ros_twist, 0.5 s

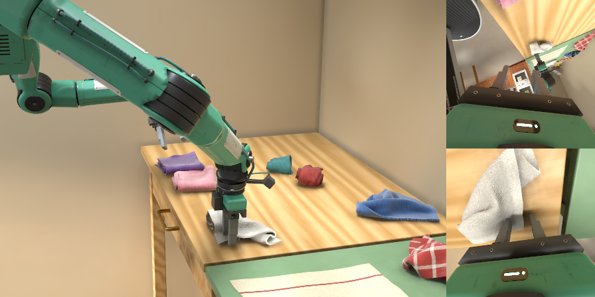R 561 -117 164, -1 8 -100, -1 -100 -8, 40. L 494 233 310, 0 -79 -61, 82 -35 46, 51. Base. Camera 153 -1532 846, 25 92 -30, 96 -27 0

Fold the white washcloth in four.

right_twist: {linear: {x: 0.001, y: 0.007, z: -0.002}, angular: {x: 0.00, y: 0.01, z: 0.00}}
right_gripper: {position: 0.031}
left_twist: {linear: {x: 0.000, y: 0.000, z: 0.000}, angular: {x: 0.00, y: 0.00, z: 0.00}}
left_gripper: {position: 0.051}
cmd_vel: {linear: {x: 0.000, y: 0.000}, angular: {z: 0.000}}
